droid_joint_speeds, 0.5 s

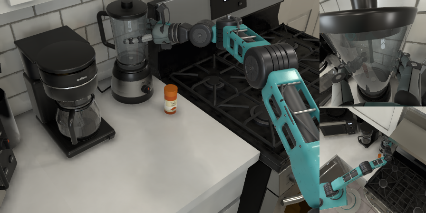R joints 73 61 45 -53 0 77, 473 -655 237, 93 -32 -17, -33 -95 -1, 99, tips 0 -61 122, 19 55 123, 0 52 123, -19 50 123. Camera 371 369 763, 2 -78 -63, -100 -2 0

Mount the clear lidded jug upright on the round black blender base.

[0.00, 0.02, 0.03, 0.00, -0.03, -0.05, 0.20, 0.000, 0.000, 0.000, 0.000, 0.000, 0.000, 0.000, 0.000, 0.000, 0.000, 0.000, 0.000]
